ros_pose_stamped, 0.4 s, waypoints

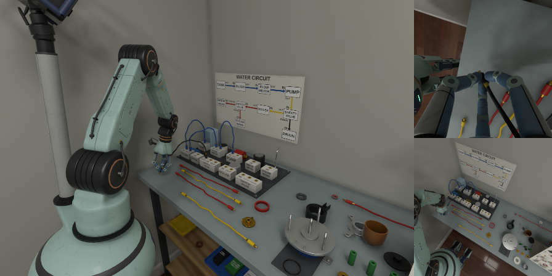R 308 279 50, -24 9 -97, 94 -22 -26, 7, tips 0 -11 146, 11 6 146, -11 5 146. Base. Camera -154 -593 590, 62 69 -38, 73 -68 -5
pose: {position: {x: 0.3080, y: 0.2795, z: 0.0505}, orientation: {x: -0.779, y: -0.614, z: 0.068, w: 0.111}}
gripper: {position: 0.0074}
thumb: {thumb_x: 0.0000, thumb_y: -0.0107, thumb_z: 0.1457}
index: {index_x: 0.0108, index_y: 0.0056, index_z: 0.1455}
middle: {middle_x: -0.0110, middle_y: 0.0053, middle_z: 0.1459}
base: {forward: 0.0000, left: 0.0000, turn_left: 0.000}

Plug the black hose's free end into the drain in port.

pose: {position: {x: 0.3636, y: 0.2939, z: 0.1009}, orientation: {x: -0.745, y: -0.662, z: -0.022, w: -0.074}}
gripper: {position: 0.0109}
thumb: {thumb_x: 0.0000, thumb_y: 0.0088, thumb_z: 0.1340}
index: {index_x: -0.0137, index_y: -0.0082, index_z: 0.1272}
middle: {middle_x: 0.0141, middle_y: -0.0084, middle_z: 0.1273}
